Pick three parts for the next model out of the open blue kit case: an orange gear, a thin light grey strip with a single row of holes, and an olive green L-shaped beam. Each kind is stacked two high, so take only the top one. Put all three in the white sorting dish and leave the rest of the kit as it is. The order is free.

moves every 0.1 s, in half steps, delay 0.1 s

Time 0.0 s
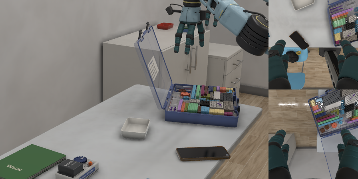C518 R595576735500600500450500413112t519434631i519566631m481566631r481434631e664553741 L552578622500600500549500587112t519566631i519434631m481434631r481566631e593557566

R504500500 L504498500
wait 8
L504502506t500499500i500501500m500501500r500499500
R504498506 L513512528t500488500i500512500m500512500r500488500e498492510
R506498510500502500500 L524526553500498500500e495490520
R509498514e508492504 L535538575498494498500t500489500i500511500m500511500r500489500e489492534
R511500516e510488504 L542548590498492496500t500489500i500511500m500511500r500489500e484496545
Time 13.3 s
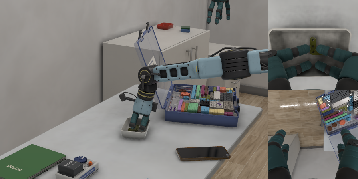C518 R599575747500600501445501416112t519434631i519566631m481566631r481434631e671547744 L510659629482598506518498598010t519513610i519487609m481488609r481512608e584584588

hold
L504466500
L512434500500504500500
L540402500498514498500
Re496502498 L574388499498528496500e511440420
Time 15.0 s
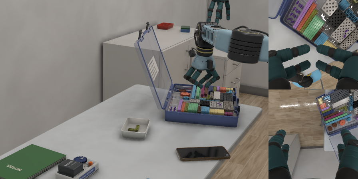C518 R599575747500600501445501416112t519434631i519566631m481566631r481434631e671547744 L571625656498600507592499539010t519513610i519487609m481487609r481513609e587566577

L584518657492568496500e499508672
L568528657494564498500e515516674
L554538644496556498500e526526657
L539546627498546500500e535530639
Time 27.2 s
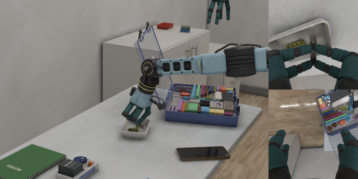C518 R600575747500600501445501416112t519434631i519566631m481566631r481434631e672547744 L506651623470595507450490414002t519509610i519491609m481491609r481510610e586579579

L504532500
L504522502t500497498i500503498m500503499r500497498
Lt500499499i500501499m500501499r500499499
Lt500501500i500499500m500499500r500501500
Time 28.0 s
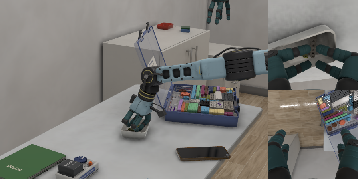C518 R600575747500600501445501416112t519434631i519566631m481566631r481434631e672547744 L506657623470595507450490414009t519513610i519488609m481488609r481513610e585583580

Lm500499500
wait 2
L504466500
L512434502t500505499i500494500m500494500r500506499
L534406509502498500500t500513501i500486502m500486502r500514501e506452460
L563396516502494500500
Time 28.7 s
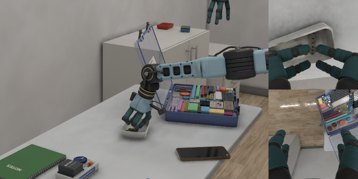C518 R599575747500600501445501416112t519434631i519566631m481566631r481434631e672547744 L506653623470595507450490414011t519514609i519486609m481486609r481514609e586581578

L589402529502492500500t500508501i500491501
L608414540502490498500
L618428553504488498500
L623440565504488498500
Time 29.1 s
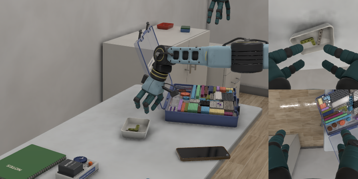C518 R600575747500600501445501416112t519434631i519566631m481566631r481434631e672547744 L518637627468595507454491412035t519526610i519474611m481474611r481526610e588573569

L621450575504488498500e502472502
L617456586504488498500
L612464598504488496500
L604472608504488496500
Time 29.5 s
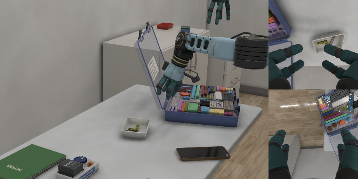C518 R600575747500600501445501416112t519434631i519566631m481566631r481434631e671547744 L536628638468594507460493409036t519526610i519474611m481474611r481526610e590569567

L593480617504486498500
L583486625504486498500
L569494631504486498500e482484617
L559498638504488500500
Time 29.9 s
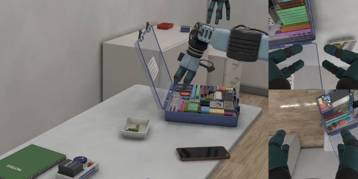C518 R600575747500600501445501416112t519434631i519566631m481566631r481434631e671547744 L551625657468595506467495406036t519526610i519474611m481474611r481526610e586566579

L546506642504488500500
L534512645506490500500
L520522645506490500500
L508528644506490502500
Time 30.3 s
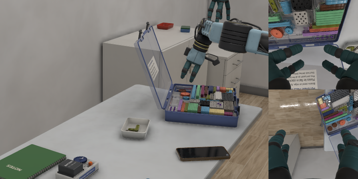C518 R600575747500600501445501416112t519434631i519566631m481566631r481434631e671547744 L559625679469595505474497403036t519526610i519474611m481474611r481526610e585565600

L497538634506490502500
L491548618506492502500
L489556588504494504500
L490556560
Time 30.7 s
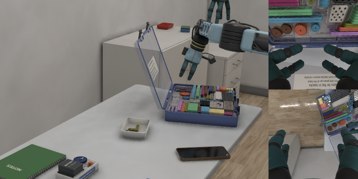C518 R600575747500600501445501416112t519434631i519566631m481566631r481434631e672547744 L559631702469595505480499402036t519526610i519474611m481474611r481526610e591571624

L493540530
L494522512
hold
hold
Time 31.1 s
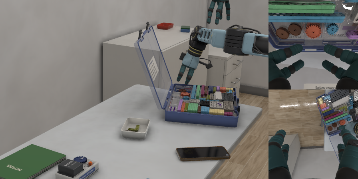C518 R600575747500600500445501416112t519434631i519566631m481566631r481434631e672547744 L558638709468595505481499402036t519526611i519474611m481474611r481526610e596576633

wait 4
L500498496
hold
L500500496
Le502496504
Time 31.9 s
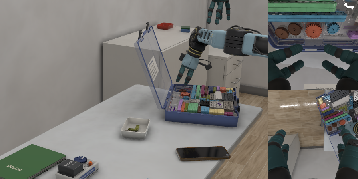C518 R600575747500600500445501416112t519434631i519566631m481566631r481434631e672547744 L557639710467594506481500402036t519526610i519474611m481474611r481526610e596576633

hold
hold
hold
L502520496500500498500
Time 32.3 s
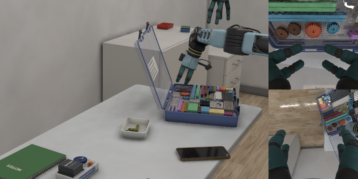C518 R600575747500600500445501416112t519434631i519566631m481566631r481434631e672547744 L557639709467594506481500402036t519526610i519474611m481474611r481526610e596576633

L504540496
L504552496
L504552496
L502542496502500500500
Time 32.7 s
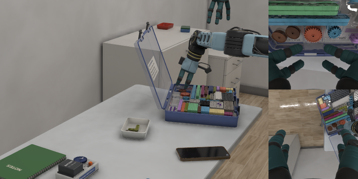C518 R600575747500600500445501416112t519434631i519566631m481566631r481434631e672547744 L558644709468595506481500402036t519526611i519474611m481474611r481526610e597578633

L502532496
L502520498
L502514498
hold
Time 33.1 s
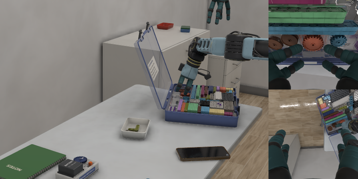C518 R600575747500600500445501416112t519434631i519566631m481566631r481434631e672547744 L558650709468595506481500402036t519526610i519474611m481474611r481526610e597582634

hold
hold
Lt500496499i500504499m500503498r500496499
hold
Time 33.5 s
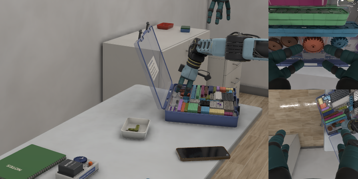C518 R600575747500600500445501416112t519434631i519566631m481566631r481434631e672547744 L558651709468595506481500402036t519526610i519474610m481474611r481526610e597582634

hold
Li500503499m500504499r500495499
Li500501500m500505500r500494500
Lm500505500
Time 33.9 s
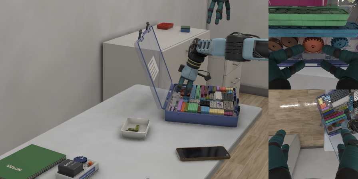C518 R600575747500600500445501416112t519434631i519566631m481566631r481434631e672547744 L558651709468595506481500402030t519523610i519477609m481477609r481522610e597582634

Lm500505500r500495500
Lm500505500r500495500
Lm500505500r500495500
Lm500505500r500495500
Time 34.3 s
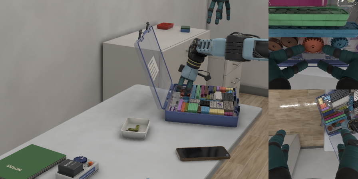C518 R600575747500600500445501416112t519434631i519566631m481566631r481434631e672547744 L558651709468595506481500402029t519523609i519477609m481483609r481516609e597582634

Lm500505500r500495500
Lm500505500r500495500
Lm500505500r500495500
Lm500505500r500495500
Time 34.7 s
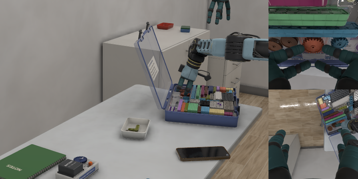C518 R600575747500600500445501416112t519434631i519566631m481566631r481434631e672547744 L558651709468595506481500402029t519523609i519477609m481489609r481510609e597582634

Lm500505500r500495500
Li500501500m500501500r500499500
Lt500497498i500504498m500502498r500497497
Lt500496498i500506498m500503497r500496496
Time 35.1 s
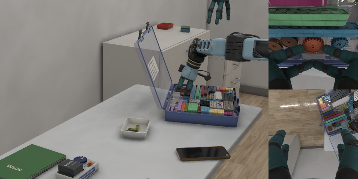C518 R600575747500600500445501416112t519434631i519566631m481566631r481434631e672547744 L558651709468595506481500402029t519523609i519477609m481493610r481506610e597582634

hold
L502492496i500505498
L502484496
L500472496i500504498r500498498
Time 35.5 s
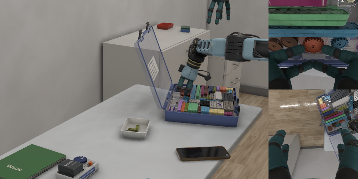C518 R600575747500600500445501416112t519434631i519566631m481566631r481434631e672547744 L558651709468595506481500402028t519522609i519478609m481493608r481505609e597582634

L502462498t500498499i500503499m500501499r500499499
L502448498
L502442498
L502454498r500498499
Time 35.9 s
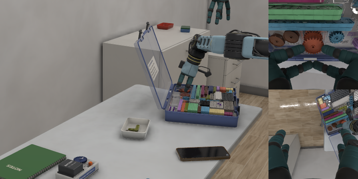C518 R600575747500600500445501416112t519434631i519566631m481566631r481434631e672547744 L558645709468595507481500402028t519522609i519478609m481493608r481506609e596579633

L502472496
hold
hold
hold
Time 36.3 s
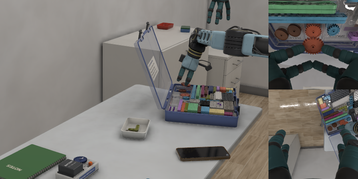C518 R600575747500600500445501416112t519434631i519566631m481566631r481434631e672547744 L558640709468595507481500402028t519522609i519478609m481493608r481506609e596577632

hold
hold
hold
hold
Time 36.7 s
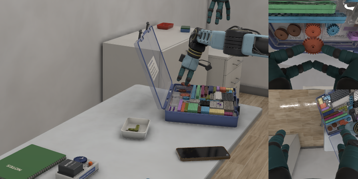C518 R600575747500600500445501416112t519434631i519566631m481566631r481434631e672547744 L558640709468595506481500402028t519522609i519478609m481492608r481506609e596577632

hold
hold
hold
Re496502496 L504472490e496480494
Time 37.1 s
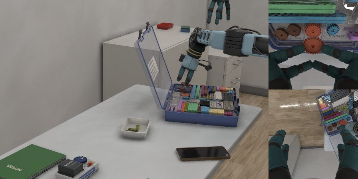C518 R600575747500600500445501416112t519434631i519566631m481566631r481434631e672547744 L558640709468595506481500402028t519522609i519478609m481492608r481506609e596577632

L507442478
L512412449
L515398419
L514394387
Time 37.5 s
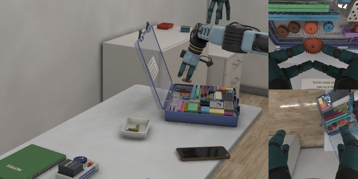C518 R600575747500600500445500416112t519434631i519566631m481566631r481434631e672547744 L558633706468594507481500402028t519522609i519478609m481492608r481506609e593572628

L509400368i500504498m500502499e463442367
L500410354r500497498e473452359
L490420346i500505497m500503498e484462356
L474432343t500497499e495476358
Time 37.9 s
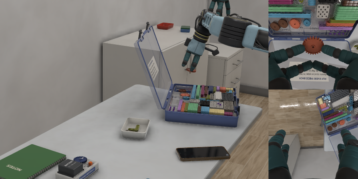C518 R600575747500600500445501416112t519434631i519566631m481566631r481434631e672547744 L560617688467594508481501402028t519522609i519478609m481493608r481506609e587562607

L458444342e505488362
L438460344e511502375
L422474351e518512385
L405492360498498498500e517518411
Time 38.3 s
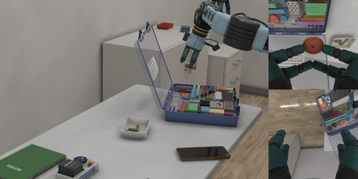C518 R600575747500600500445501416112t519434631i519566631m481566631r481434631e672547744 L553607663468594508481501402028t519522609i519478609m481493608r481505609e587559583

L389510372e515522431
L378532387
L372552403
L373576421
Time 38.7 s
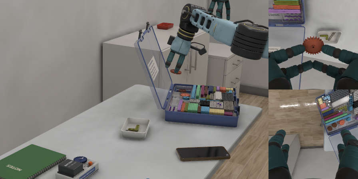C518 R600575747500600501445501416112t519434631i519566631m481566631r481434631e671547744 L537608642469595507481501402028t519522609i519478609m481493608r481505609e589563570

L379594437498498502500
L394614452
L411626465
L433626477e484548549
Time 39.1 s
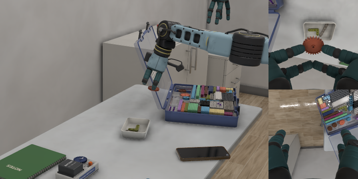C518 R599575747500600501445501416112t519434631i519566631m481566631r481434631e672547744 L517622631470595506482501402028t519522609i519478609m481493608r481505609e587569573

L455620486
L474602493
L488584496
L496554498500500504500
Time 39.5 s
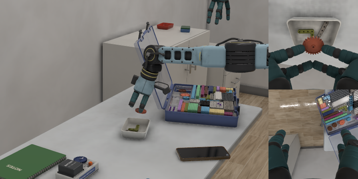C518 R599575747500600501445501416112t519434631i519566631m481566631r481434631e672547744 L507641628470595506482500402028t519522609i519478609m481493608r481505609e585577579

L500530500
Li500504498
Lt500498499i500503498m500501499r500499499
hold
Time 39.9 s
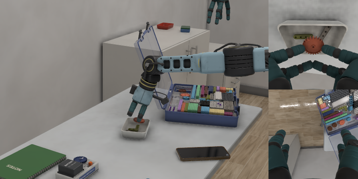C518 R600575747500600501445501416112t519434631i519566631m481566631r481434631e672547744 L506648628468595506482500402028t519522609i519478609m481493608r481505609e585580580

hold
Lm500502499
hold
L504496502
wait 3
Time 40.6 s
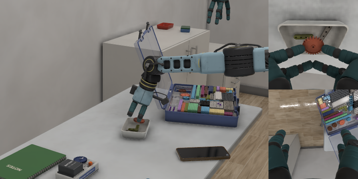C518 R600575747500600501445501416112t519434631i519566631m481566631r481434631e672547744 L507648628468595506482500402028t519522609i519478609m481493608r481506609e585580580

L504516500
L504532500
L504542500
L504540500
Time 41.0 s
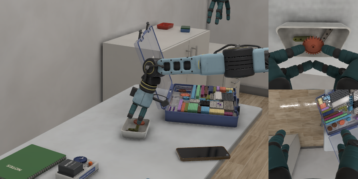C518 R600575747500600501445501416112t519434631i519566631m481566631r481434631e672547744 L507651628468595506482500402028t519522609i519478609m481493608r481506609e585581581

L504530500
L504522500i500502499m500501499
Lt500499500i500501500m500501500r500499500
L502504500t500501500i500499500m500499500r500501500
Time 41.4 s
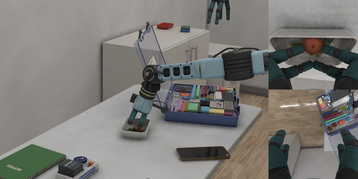C518 R599575747500600501445501416112t519434631i519566631m481566631r481434631e672547744 L507657628468595506482500402028t519522609i519478609m481493608r481506609e585583582

Lt500503501i500497501m500497500r500504500
Lt500504502i500496502m500494500r500506500
Lt500505503i500495503m500483501r500519501
Lt500502501i500498501m500484502
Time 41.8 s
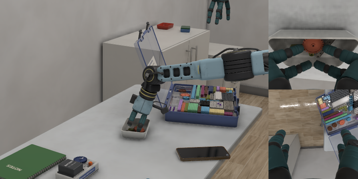C518 R600575747500600501445501416112t519434631i519566631m481566631r481434631e672547744 L507657628468595506482500402034t519525610i519475610m481488609r481510609e585584582

Lr500513501
hold
Lt500500499
hold
hold
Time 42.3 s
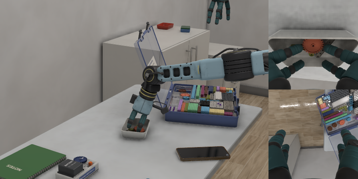C518 R600575747500600501445501416112t519434631i519566631m481566631r481434631e672547744 L507657628468595506482500402036t519526610i519474611m481474610r481526610e585584582

hold
L504474500
L504446500
L508414500e501456482
L516394497t500505504i500495504m500495504r500505504e501450474
L530386495t500515516i500483519m500482519r500518519
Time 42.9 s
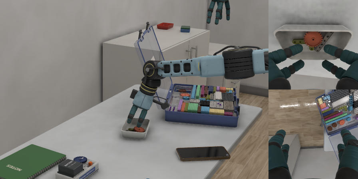C518 R599575747500600501445501416112t519434631i519566631m481566631r481434631e672547744 L507651628468595506482500402036t519526610i519474611m481474610r481526610e585581580

L546388492t500528520i500472520m500472520r500528520
L560402490t500534514i500470515m500469515r500531515
L570420487m500479506r500521506
L570442487i500485501m500485501r500515501
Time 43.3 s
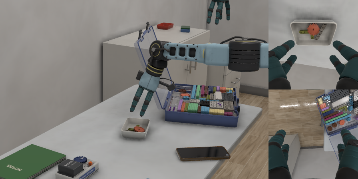C518 R600575747500600500445501416112t519434631i519566631m481566631r481434631e672547744 L513633627467594506482500402089t519554631i519449631m481449630r481551630e587573572

L562458488t500503500i500492499
L542474492
hold
hold
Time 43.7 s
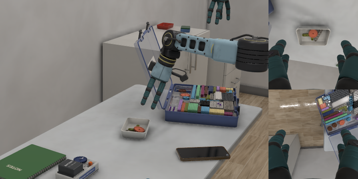C518 R600575747500600501445501416112t519434631i519566631m481566631r481434631e671547744 L522625625467594506482500402112t519566631i519435631m481434631r481566631e591571564

L506498500
hold
hold
hold
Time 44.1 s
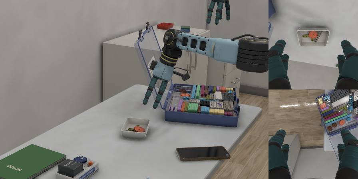C518 R599575747500600501445501416112t519434631i519566631m481566631r481434631e671547744 L523625625468595506482500402112t519566631i519434631m481434631r481566631e591570563

hold
hold
hold
hold
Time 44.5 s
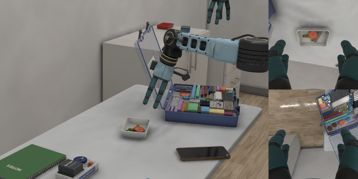C518 R599575747500600501445501416112t519434631i519566631m481566631r481434631e671547744 L523625625468595506482500402112t519566631i519434631m481434631r481566631e591570563

done
